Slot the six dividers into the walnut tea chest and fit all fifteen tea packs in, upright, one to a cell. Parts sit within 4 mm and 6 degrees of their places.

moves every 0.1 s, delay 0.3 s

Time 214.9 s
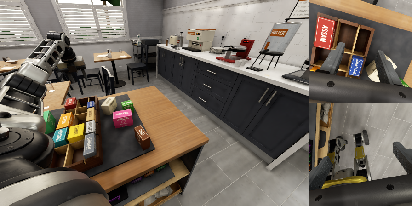C536 R574554253500600500581500441110e619511197 L400566402492596526590496544055e409539320 E535535

L583490490502500494500e508499506
L585493481501500493500e509496508
L583496471499500493500e509497507
L578500461497500495500e509496507
L572505452496500496500e509494507
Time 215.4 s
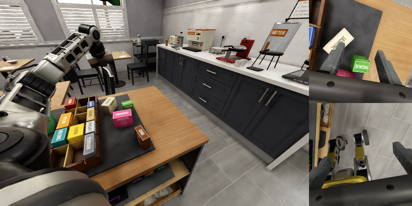C536 R574554253500600500581500441110e619511197 L443559401501595533588483545055e414538323 E535535

L563509445495500497500e508495506
L553512441494500499500e508495506
L542514439493499500500e508494506
L531515439493498502500e507493505
Re499498500 L521515441494498503500e507493504
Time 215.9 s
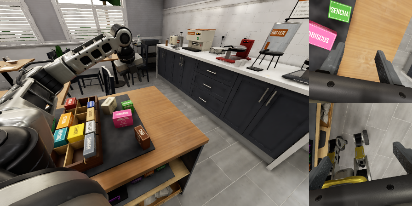C536 R574554253500600500581500441110e619511197 L481561375507596527586480546055e418536327 E535535

L512515445494498504500e506494503
L505514450495498505500e505494502
L500513457496498505500e504494502
L497511465496498505500e504496502
L496508472497499504500e503495501
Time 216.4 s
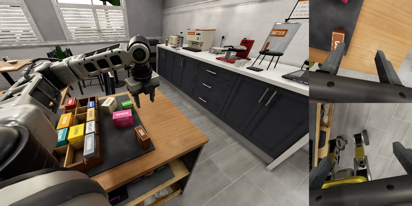C536 R574554253500600500581500441110e619511197 L494570343501599517586490551055e423533329 E535535

L496505480498499503500
L497503488
L499502495499500501500
hold
L500500500
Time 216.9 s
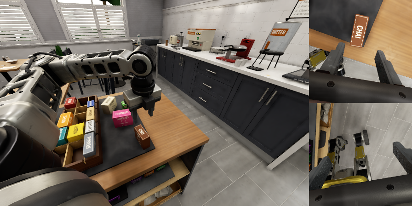C536 R574553253500600500581500441110e618510197 L492573328493599513584499554055e425529330 E535535

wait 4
L500499500
hold
hold
L500502500500500500506
L500513500
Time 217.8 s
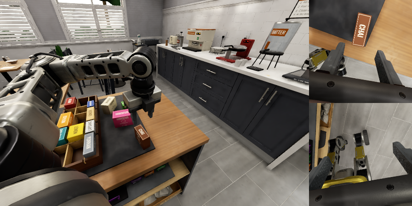C536 R574553253500600500581500441110e618510197 L491573327492599512585500553055e425529330 E535535

L499526500500500500504
L500531500
L500529500
L500523499
L500517500
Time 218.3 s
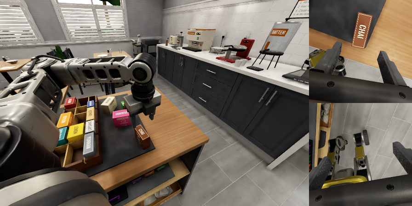C536 R574553253500600500581500441110e618510197 L491579327492599512584500554065e424531330 E535535

L500509500
L500503500
hold
hold
L495512508500500500497
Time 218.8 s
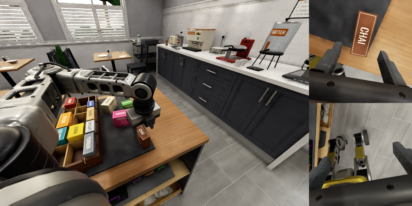C536 R574553253500600500581500441110e618510197 L491590327492599512585500553065e424535330 E535535

L491523515500499500500
L492525513500499500497
L496520506e497502498
L499511502501500500497
hold
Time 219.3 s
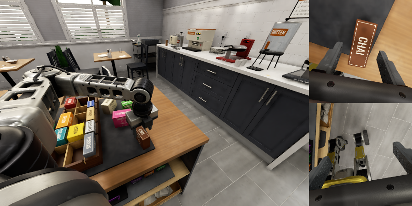C536 R574553253500600500581500441110e619510197 L489596331492599512584500554059e422537329 E535535

L500501500500500500497
hold
L500499500500500500497
hold
L500500500500500500497
